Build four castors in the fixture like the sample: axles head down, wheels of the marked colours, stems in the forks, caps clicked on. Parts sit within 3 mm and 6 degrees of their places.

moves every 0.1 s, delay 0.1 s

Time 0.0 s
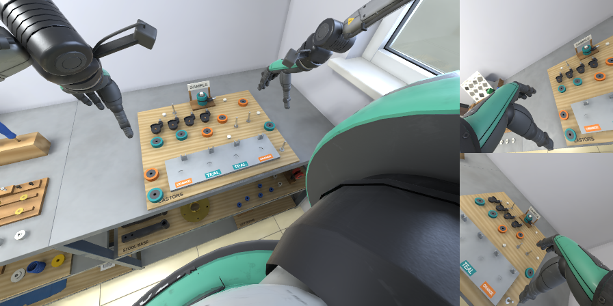C553 R536586372500600501442499582096t515488623i521606624m504606625r487607622l472604602e579481299 L440570326501600500558500418096t515512623i521394624m504394625r487393622l472396602e396538244

hold
B503496496
B509487485
R501501502 B518475471
B525463459
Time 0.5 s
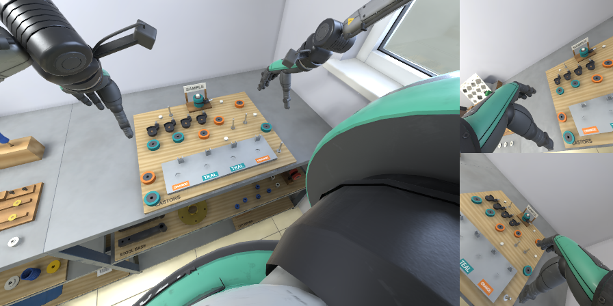C553 R536585373501600502442499582096t515488623i521606624m504606625r487607622l472604602e580481301 L440569326501600501558500418096t515512623i521394624m504394625r487393622l472396602e397538246

B530455451
B532452447
B531453448
B527459454
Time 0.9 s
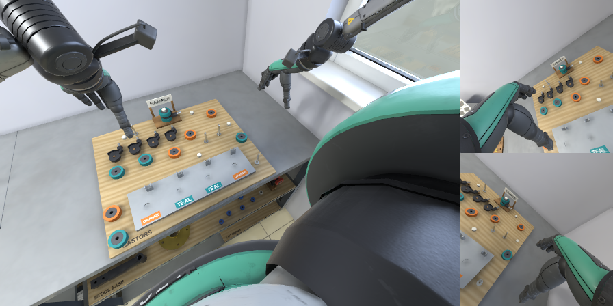C554 R536587372500600500442500582096t515488623i521606624m504606625r487607622l472604602e577480296 L440570326501600500558499418096t515512623i521394624m504394625r487393622l472396602e394537238

B522468464
B514480477
hold
hold
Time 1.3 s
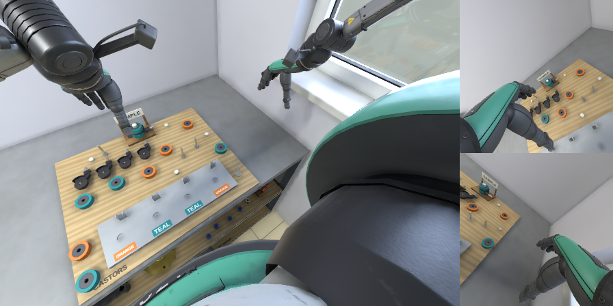C554 R536587372500600500442500582096t515488623i521606624m504606625r487607622l472604602e578481297 L439570326500600499558499418096t515512623i521394624m504394625r487393622l472396602e395537242

hold
hold
hold
hold
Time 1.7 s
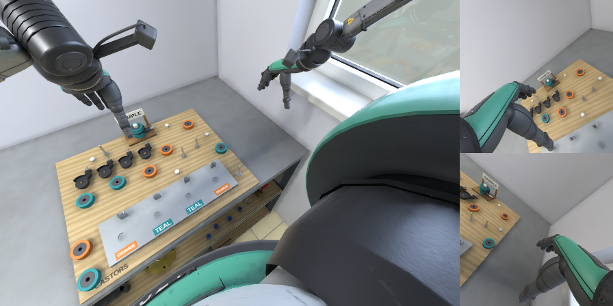C553 R536586372500600501442499582096t515488623i521606624m504606625r487607622l472604602e580481300 L440570326501600500558500418096t515512623i521394624m504394625r487393622l472396602e396538245

hold
hold
hold
hold
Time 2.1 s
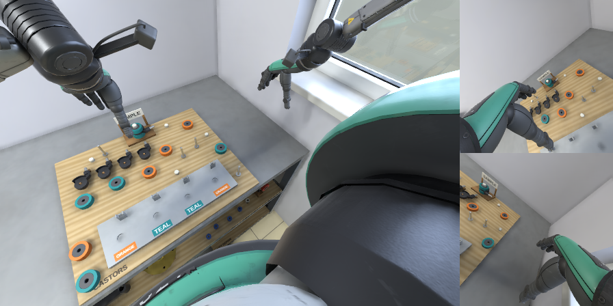C553 R536586372500600501442499582096t515488623i521606624m504606625r487607622l472604602e579481299 L440570326501600500558499418096t515512623i521394624m504394625r487393622l472396602e396538245

hold
hold
R499500502501499501500
R497500503503498502500
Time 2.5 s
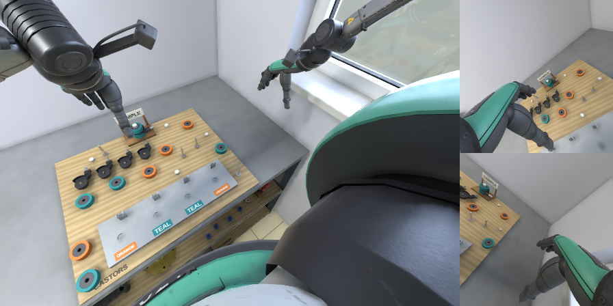C553 R536586372500600501442499582096t515488623i521606624m504606625r487607622l472604602e579481299 L440570326501600500558499418096t515512623i521394624m504394625r487393622l472396602e396538244

R496499506505497503500
R494500508506496503500
R492500511508495504500
R490500513510494505500
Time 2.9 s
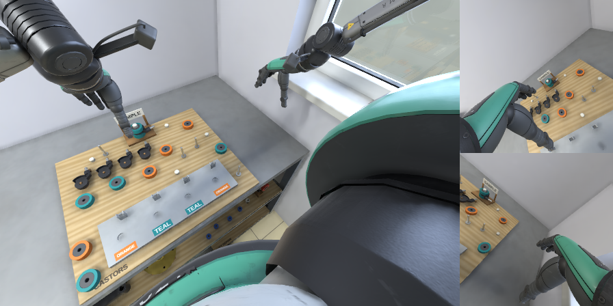C553 R533586376496600508438491578096t515488623i521606624m504606625r487607622l472604602e584484300 L440570326501600500558500418096t515512623i521394624m504394625r487393622l472396602e396538245

R489500514512494505500
R487500516513495505500e522530505
R485500517514495505500e523536506
R483500519516495505500
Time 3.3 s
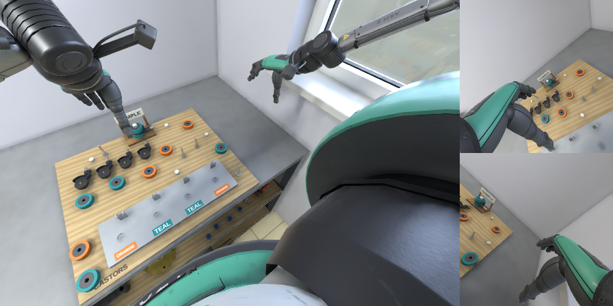C553 R528586383487596524434474570096t515488623i521606624m504606625r487607622l472604602e592494302 L440570326501600500558499418096t515512623i521394624m504394625r487393622l472396602e396537244

R481501520517496504500e520547508
R479502519517497502500e514549510
R476503518517498500500e509552511
R472503516517499499500e505555511
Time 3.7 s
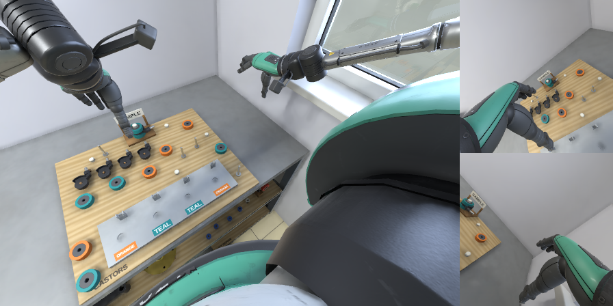C553 R520587392482587546432455558096t515488623i521606624m504606625r487607622l472604602e600513305 L440570326501600500558500418096t515512623i521394624m504394625r487393622l472396602e395538244

R467504514515499498500e498556514
R462504512514499496500e490555515
R459506509512499494500e483555515
R454501505511498493500e476552515
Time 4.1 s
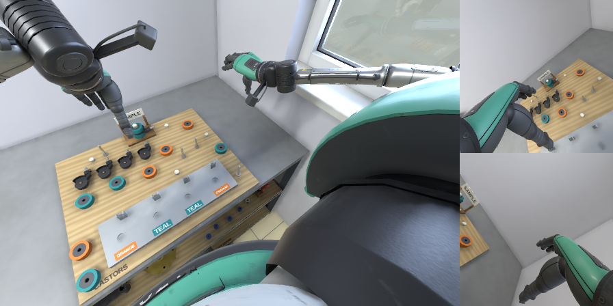C553 R508589397484578561430448548096t515488623i521606624m504606625r487607622l472604602e599536311 L440570326501600500558500418096t515512623i521394624m504394625r487393622l472396602e396538245

R451502500509498492500e471548515
R448500497508497491500e465544515
R449500495504497490500e461539513
R454502495499498490500e458534511
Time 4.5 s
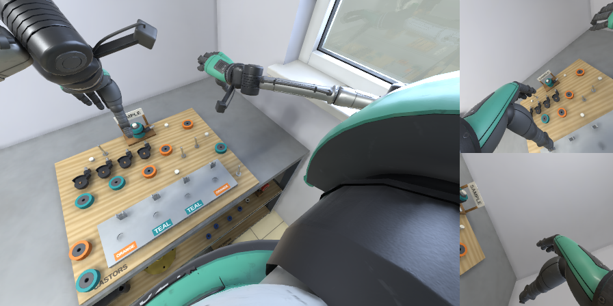C553 R488589399490571570422451539096t515488623i521606624m504606625r487607622l472604602e587557317 L440570326501600500558499418096t515512623i521394624m504394625r487393622l472396602e396538244

R461507496493499491500e457529509
R469516495485500491500e457525507
R477520492478500493500e461519505
R484523488475499495500e468514502
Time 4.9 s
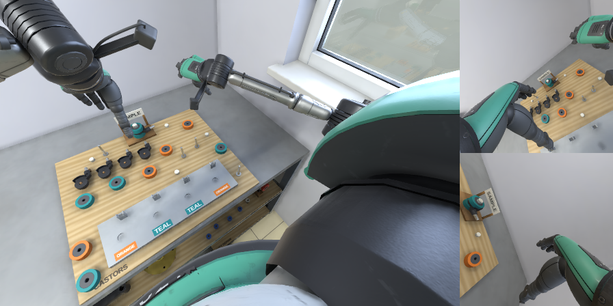C553 R470595396501582558415470544096t515488623i521606624m504606625r487607622l472604602e568570322 L440570326501600500558500418096t515512623i521394624m504394625r487393622l472396602e396538245

R488522484475497497500e474510501
R490518482476496499500e479507500
R491514481478496500500e482506500
R492510481481496501500e485505499
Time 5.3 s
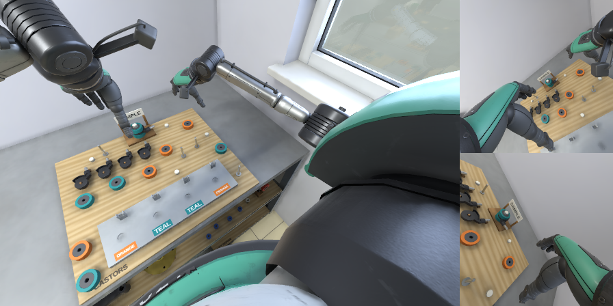C553 R464604388503597525412490547096t515488623i521606624m504606625r487607622l472604602e556575322 L440570326501600500558500418096t515512623i521394624m504394625r487393622l472396602e396537244

R493507483484495501500e488504499
R494504486488496501500e490502499
R495503489491497501500
R497501493495498501500
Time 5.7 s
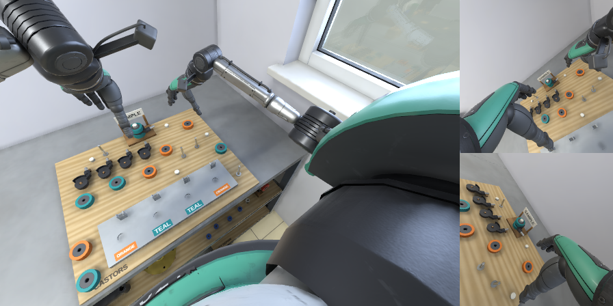C553 R461607380501600503410499543096t515488623i521606624m504606625r487607622l472604602e551576322 L440570326501600500558499418096t515512623i521394624m504394625r487393622l472396602e396538244

hold
R500499500499500500500
hold
hold
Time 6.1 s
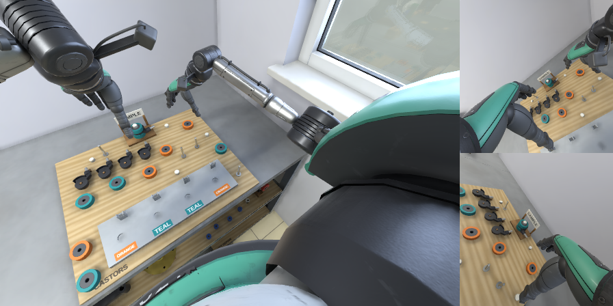C553 R461608379500600500409500542096t515488623i521606624m504606625r487607622l472604602e550576322 L440570326501600500558499418096t515512623i521394624m504394625r487393622l472396602e396538245

R501500500
Li499500500m500504500
Li498500500m500524497r500516501l500505502
Li496500500m501551480r500544493l502529507
Li495500500m502556456r502563465l506558492
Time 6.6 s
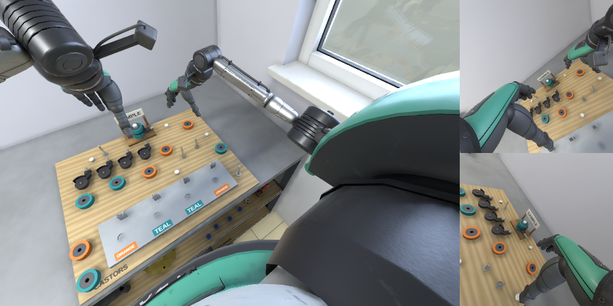C553 R461608379500600500409500542096t515488623i521606624m504606625r487607622l472604602e550576322 L440570326501600500558499418096t515512623i520394624m504408624r487402622l472399604e396538244

Lm502536456r503550448l507560464
Lm501514472r502522456l505535455
Lr501504479l501509465
Lm500501495
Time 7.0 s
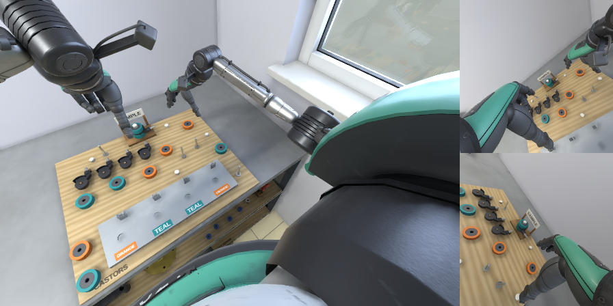C553 R461608379500600500409500542096t515488623i521606624m504606625r487607622l472604602e550576322 L440570326501600500558499418071t515512623i515396624m506456579r490460572l479462569e396538244

R500500500 Lr500500498l501500495
R500505500e499507499 L500504500r500500496l501500497e502518502
R500513500e498517499 L501512500r500500498e506541506
R500522499e498526499 L501521501r500500498l500500499e508557508
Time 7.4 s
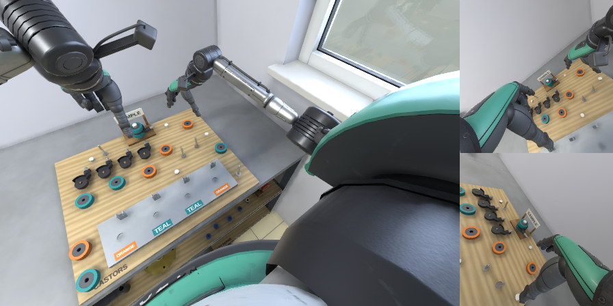C553 R461608379500600500409500542096t515488623i521606624m504606625r487607622l472604602e549576322 L440570326501600500558499418071t515512623i515396624m506456575r490460568l479461560e396539245

R499524500e498528500 L500524501r500500498e510560507
R499522500e499526501 L500522501e511556507
R500516500e499524502 L500516500r500500499e512550508
R501507500e499517502 L501507499e514540507
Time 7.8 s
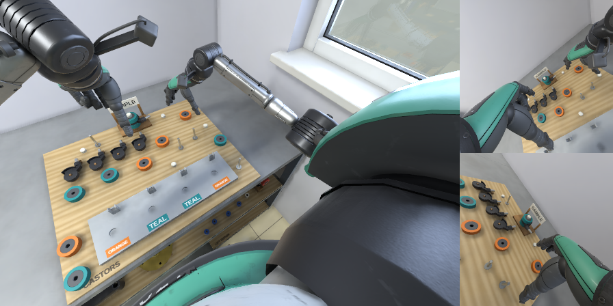C555 R463609376500600500409500542096t515488623i521606624m504606625r487607622l472604602e551577319 L441570323501600499558499418071t515512623i515396624m506456575r490460566l479461559e402553245

L501501499501500500500e511523504
Le505507500
hold
hold
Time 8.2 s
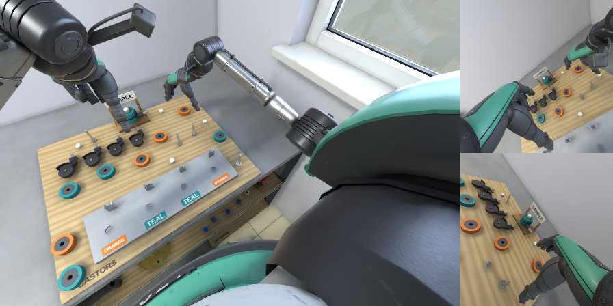C555 R463606376500600500409500542096t515488623i521606624m504606625r487607622l472604602e551579319 L442568323501600500558500418071t515512623i515396624m506456575r490460566l479461559e407561246

Li500501500
L496500502t500494501i500506501
L490500505t500489502i500511501
L478501512500501501500t500488501i500509500
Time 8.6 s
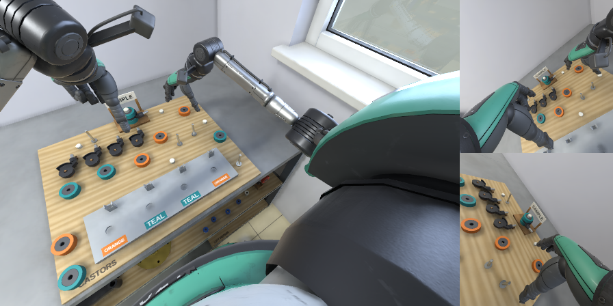C555 R463607375500600500409500542096t515488623i521606624m504606625r487607622l472604602e551579319 L441569323501600500558500418065t515509624i515403626m506456575r490460566l479461559e406561246

L466502518501501501500t500489500
L457505522502502501500t500490494i500507491
L453509524t500489487i500509485
L453512525501502501500t500488483i500511483
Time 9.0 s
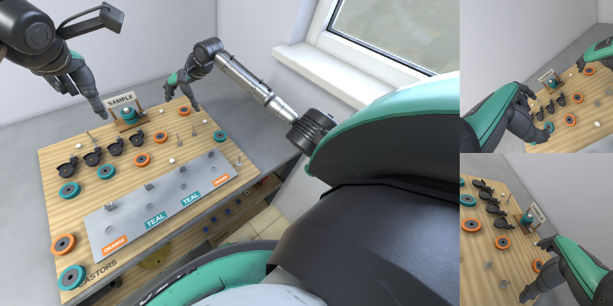C555 R463607375500600500409500542096t515488623i521606624m504606625r487607622l472604602e551579319 L426570331500600501556501417044t515494622i515414622m506456575r490460566l479461559e403560244

L453515525502502501500t501490487i501509489
L454519524t501489493i501510495
L455524523502501501500t501490498i501510499e497499497
L457528522503501502500t501490499i501505500
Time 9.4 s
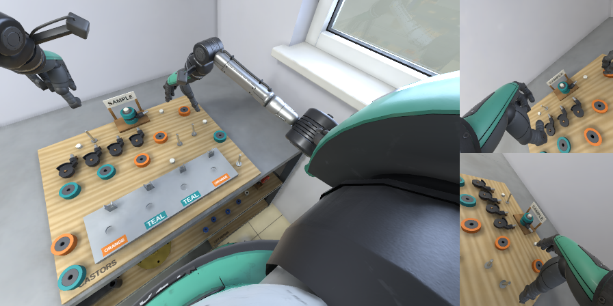C555 R463607375500600500409500542096t515488623i521606624m504606625r487607622l472604602e551579319 L406578341499600502554502416024t517480607i516427608m506456575r490460566l479461559e401559242

L459531521503501502500i501505500
L463535520502501501500t499503499i500502499m500500499
L466539519502501501500t500500498i501508497m500500497r500499498l500499498
L470543517502501501500t500501500i500502500m500500499r500499500l500500501
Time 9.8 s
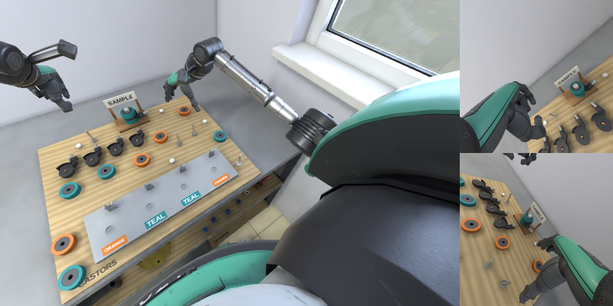C555 R463607375500600500409500542096t515488623i521606624m504606625r487607622l472604602e551579319 L389592350497600504553505415015t517475606i517433607m506456574r490460566l479461559e402560243

L474547514502501501500t501498501m500500501l500500501
L481549511t500499501i500500501r500500501l500500501
R500499499 L487548508t500493498i501507498m500500499r500500498l500500498
L493538505t500498500i500499500m500500501r500501500l501500500
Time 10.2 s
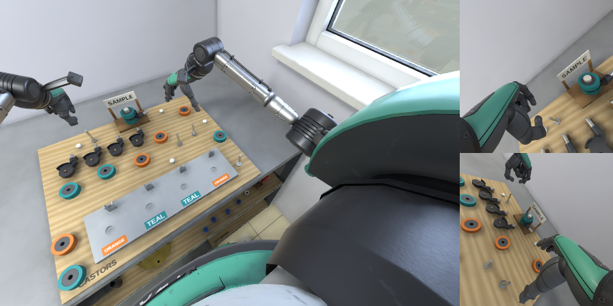C555 R463607375500600500409500542096t515488623i521606624m504606625r487607622l472604602e551579319 L379612355497600505551506414013t517474607i518435607m506456574r490459566l478461560e408562247

L497527502
R500500500 L500516501i499496501m500500501
L500509500
hold
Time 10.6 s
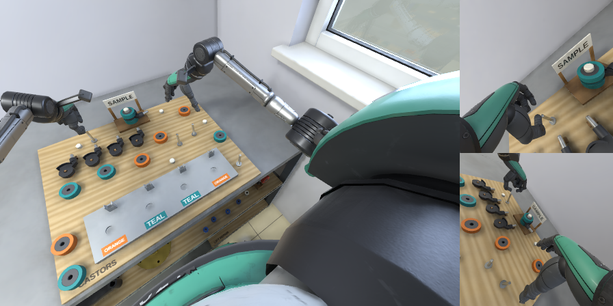C555 R463606375500600500409500542096t515488623i521606624m504606625r487607622l472604602e551579319 L377622356496600506552507415011t517472606i518434607m506457575r490460566l479461560e413563251

hold
L500500500
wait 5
L501499500
hold
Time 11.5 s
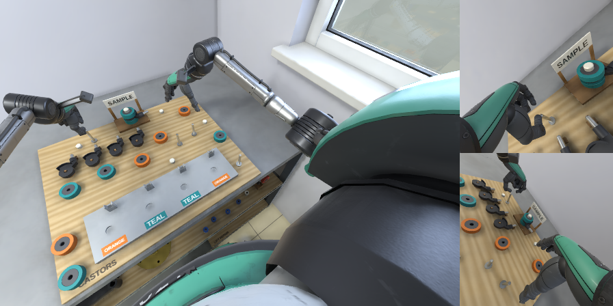C555 R463606375500600500409500542096t515488623i521606624m504606625r487607622l472604602e551579319 L377623356496600506552507415011t517472607i517435607m506457574r490460566l479461560e413563251

hold
hold
L501500498
L502500496
L502500495
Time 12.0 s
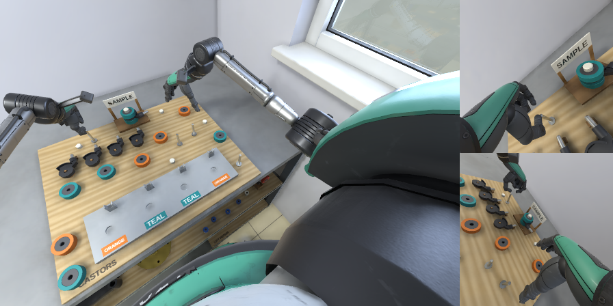C555 R463606375500600500409500542096t515488623i521606624m504606625r487607622l472604602e551579319 L378623355496600506552507415011t517472607i517435607m506457574r490460566l479461560e413563250

L501500496
L501501498500501500500
hold
hold
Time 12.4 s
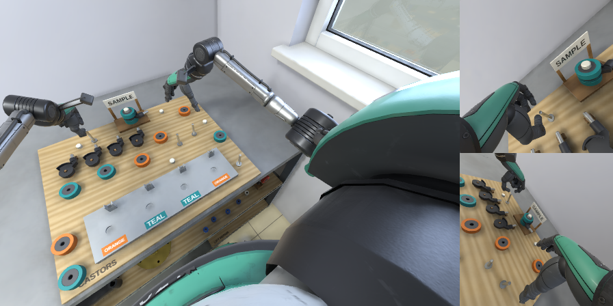C555 R463606375500600500409500542096t515488623i521606624m504606625r487607622l472604602e551579319 L378623354496600506551507414011t517472607i517435607m506457574r490460566l479461560e411565248

hold
L500503500t500495500i500505501
L500507500
L500510500
L500510500i501506500
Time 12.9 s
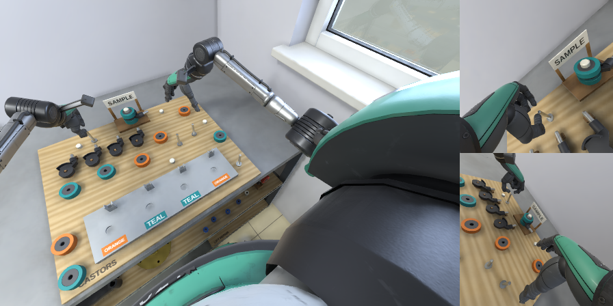C555 R463606375500600500409500542096t515488623i521606624m504606625r487607622l472604602e551579319 L378624354496600506551507414009t517470607i518436608m506457574r490460566l479461560e412565249

L500508500i501506499
L500506500t500498500i501506499
L500504500t500497499i500506499
Lt500497500i500505500
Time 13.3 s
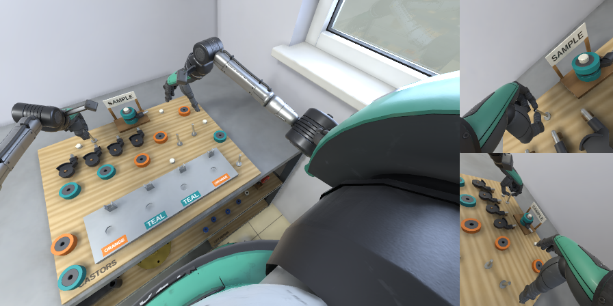C555 R463606375500600500409500542096t515488623i521606624m504606625r487607622l472604602e551579319 L378628354496600506551507414002t517467607i519443608m506457574r490460566l479461560e413566250

Lt500499500i500501500
Lt501500499i501502498r500500499l500500499
Lt501498498i501504497m500500497r500500497l500500497
Lt501497498
